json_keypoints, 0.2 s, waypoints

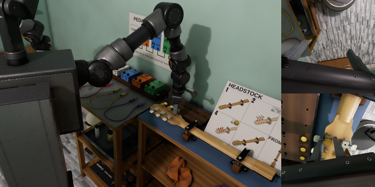R 145 -675 92, 0 0 -100, -81 58 0, 28. L 453 -52 211, 0 0 -100, 0 100 0, 110. Base. Camera -745 -138 829, 79 -30 -53, -33 -94 3
{"right": {"points": [145.2, -675.1, 211.8, 164.4, -688.9, 91.7, 125.3, -661.0, 91.9]}, "left": {"points": [453.5, -51.8, 331.1, 453.5, 13.3, 211.2, 453.5, -116.7, 211.1]}, "base": [0.0, 0.0, 0.000]}

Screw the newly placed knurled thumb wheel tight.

{"right": {"points": [145.4, -675.3, 211.5, 169.0, -676.9, 91.4, 121.0, -673.5, 91.6]}, "left": {"points": [453.8, -51.7, 330.9, 453.7, 13.3, 210.9, 453.7, -116.7, 210.9]}, "base": [0.2, 0.1, 0.000]}
